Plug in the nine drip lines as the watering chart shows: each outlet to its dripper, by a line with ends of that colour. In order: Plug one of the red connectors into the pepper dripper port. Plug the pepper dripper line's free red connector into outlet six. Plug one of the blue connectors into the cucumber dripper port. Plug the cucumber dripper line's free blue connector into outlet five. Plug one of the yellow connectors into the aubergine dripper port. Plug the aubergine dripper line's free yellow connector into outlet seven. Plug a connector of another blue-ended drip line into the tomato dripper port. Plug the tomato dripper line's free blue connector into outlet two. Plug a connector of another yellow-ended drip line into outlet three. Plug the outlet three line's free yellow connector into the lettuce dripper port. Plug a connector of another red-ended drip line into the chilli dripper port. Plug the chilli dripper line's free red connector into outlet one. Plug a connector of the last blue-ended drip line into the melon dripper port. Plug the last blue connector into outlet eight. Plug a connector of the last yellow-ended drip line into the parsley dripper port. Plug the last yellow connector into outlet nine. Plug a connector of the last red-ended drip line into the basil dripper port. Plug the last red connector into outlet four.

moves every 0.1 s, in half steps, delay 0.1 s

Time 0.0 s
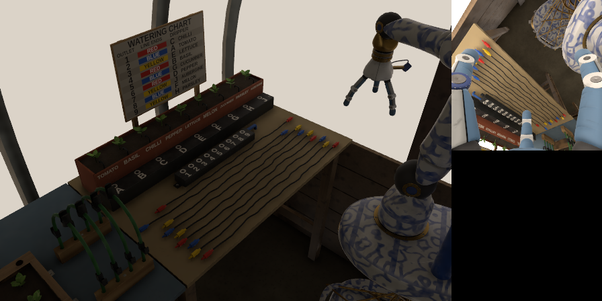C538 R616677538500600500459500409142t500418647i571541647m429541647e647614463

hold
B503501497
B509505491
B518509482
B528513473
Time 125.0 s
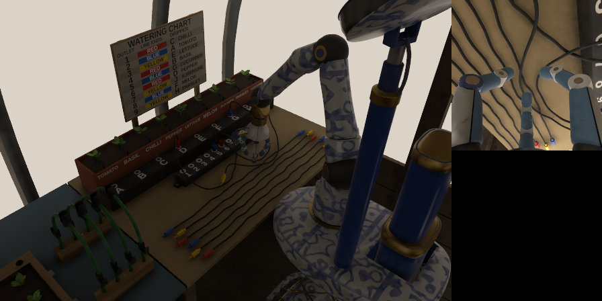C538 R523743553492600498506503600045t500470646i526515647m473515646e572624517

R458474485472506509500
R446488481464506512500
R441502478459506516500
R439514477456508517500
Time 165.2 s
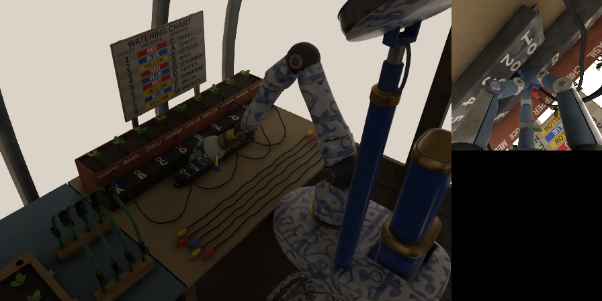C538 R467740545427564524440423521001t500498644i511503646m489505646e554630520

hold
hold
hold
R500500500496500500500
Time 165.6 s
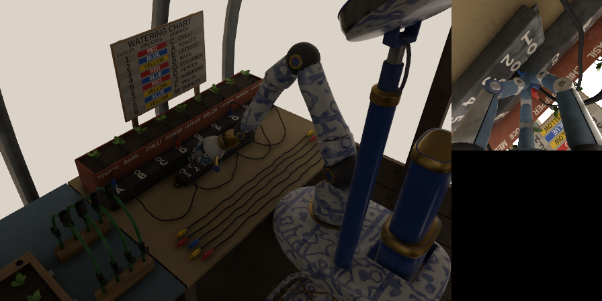C538 R467740545427564524440423520001t500498644i511503646m489505646e554630520

R500502500491500500500
R501504503488500498500
R501504503485500498500
R500508500487500499500
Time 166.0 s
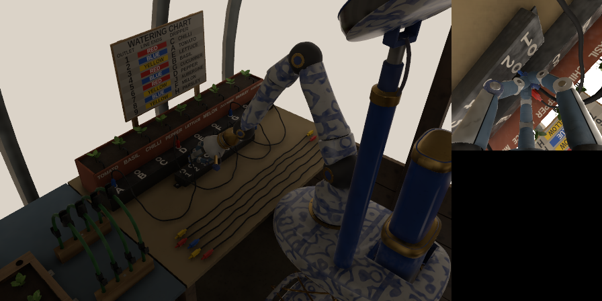C538 R467741545427566519439425526001t500498644i511503646m489505646e556631523

R500510500
R500512500
R502514501
R502514501498500499500
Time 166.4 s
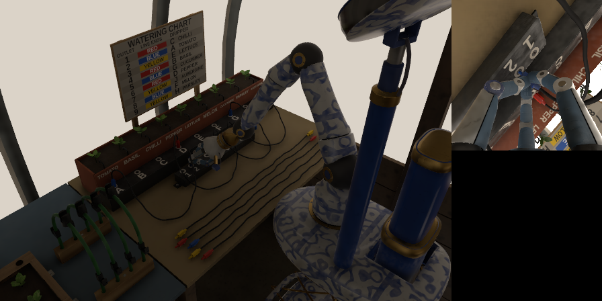C538 R467743545427567516439426529001t500498644i511504646m489505646e557633526

R501514498
hold
hold
Ri478490485
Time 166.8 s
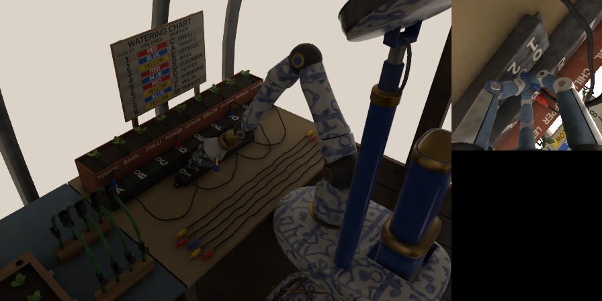C538 R467744545427567516439427530000t500499643i511504647m490506646e557634527

hold
Rm520488486
R500502500t500503497i484494490m515491490
R501500498t500492502i495500497m504498497
R501496498501500494500t500484503i503505500m496503500
R501488498502498485500t500485504i504506501m494504501
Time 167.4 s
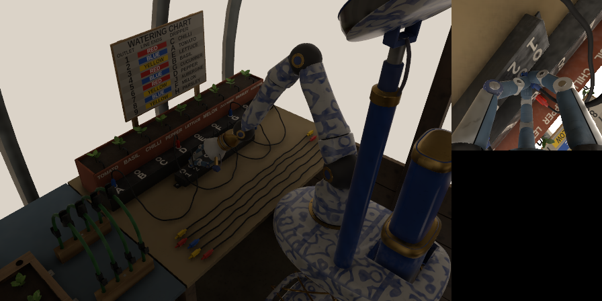C538 R468744545428567516439427530002t500497643i511503646m490505646e557634527

R497476501502498476500t500490502i505507501m494504501
R496470502503498470500
R489478503503498470500i501502500m499501500
R486490504501498473500i500499500
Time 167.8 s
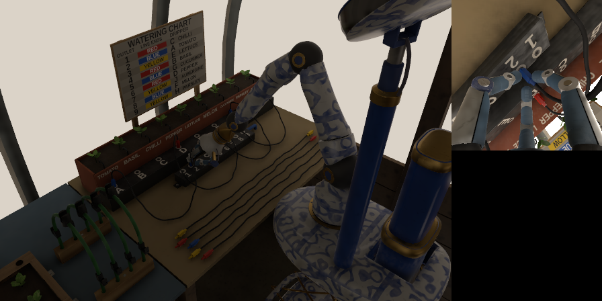C538 R468741545439578516427437527021t500482647i516510647m484509647e555629519

R491496504500500484500
R499498502501500494500m501499500
hold
hold
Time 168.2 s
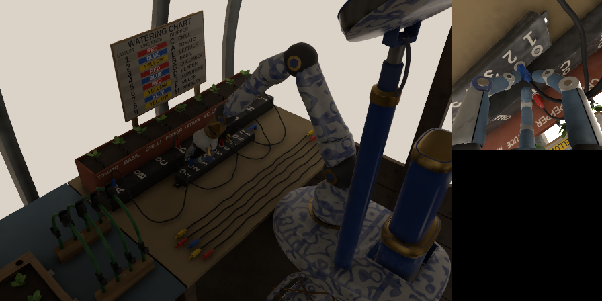C538 R466740546450585516419447526021t500482646i516509647m484510647e551628515

hold
R500500500i494497500m505497500
Ri490495495m510494495
Ri490494495m510494495
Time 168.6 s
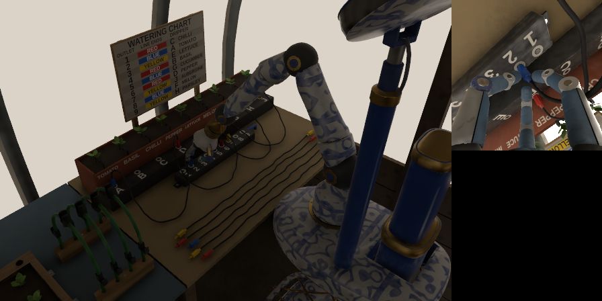C538 R466740546450585516419447526019t500482646i515508647m485508647e551628515

Ri490494494m510494494
Ri490495494m510495494
Rm510496494
Ri490497494
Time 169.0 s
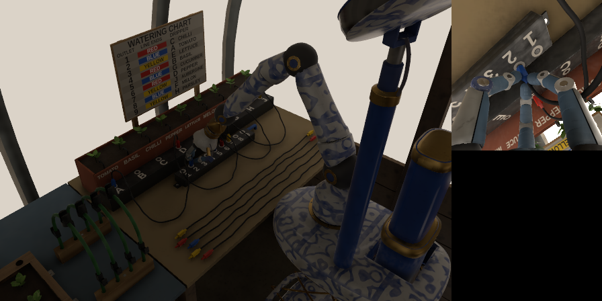C538 R466740546450585516419447526009t500482646i510504644m491503644e551628515

Rm510498495
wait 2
R497510501
R496522502
R497528501
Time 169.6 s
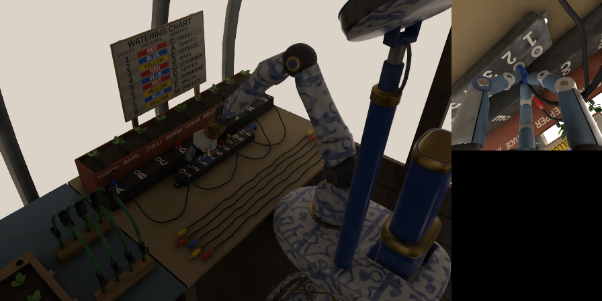C538 R465740546449585517419447526009t500482646i510504643m492504643e550629515

R500530500
R501528498i491496496
R503526499i491496496m506497498
hold
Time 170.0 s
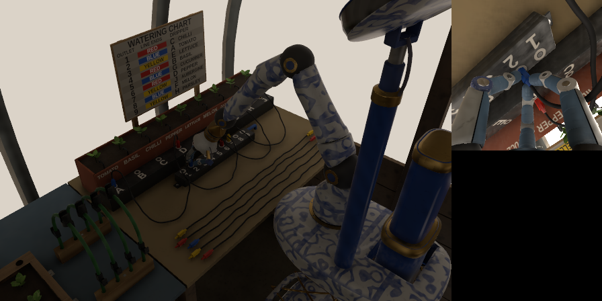C538 R465743546449584517420446526011t500482646i510507643m492507643e548630516

hold
R497524501
R495524502
hold
R495522502
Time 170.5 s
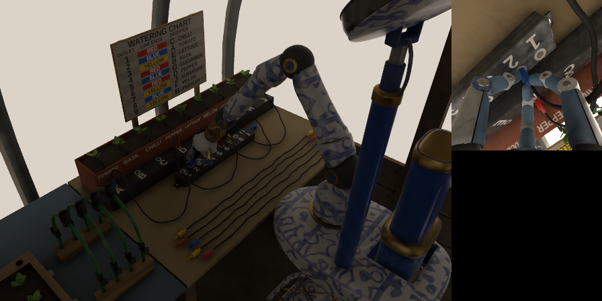C538 R465743546449584517420446526011t500482646i510507643m492507642e548630516

R497512501
R500502500
R500494500
R500488500
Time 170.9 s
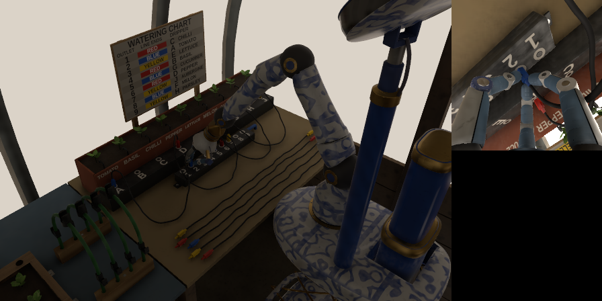C538 R465742546449585517419447526010t500482646i510505644m491505643e549630515

R500488500i492497496
Rm506499497
Ri493499497m506499498
R500496500m505499498
